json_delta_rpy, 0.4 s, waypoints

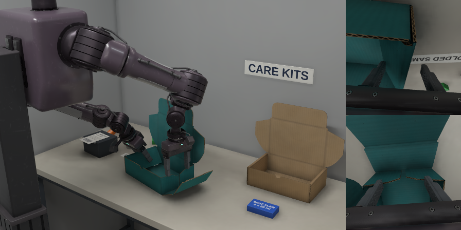R 458 -92 83, 0 0 -100, -100 2 0, 82. L 478 151 48, 52 -1 -86, 2 100 0, 70. Base. Camera -514 -1256 832, 60 73 -33, 77 -64 -3

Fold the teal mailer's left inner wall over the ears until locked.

{"right": {"position": {"x": -7.9, "y": -3.7, "z": -20.5}, "rotation": {"roll": -0.2, "pitch": 0.4, "yaw": 0.0}, "grip": 0.77}, "left": {"position": {"x": 1.1, "y": -2.2, "z": -13.4}, "rotation": {"roll": 0.3, "pitch": 0.3, "yaw": -0.1}, "grip": 0.04}}
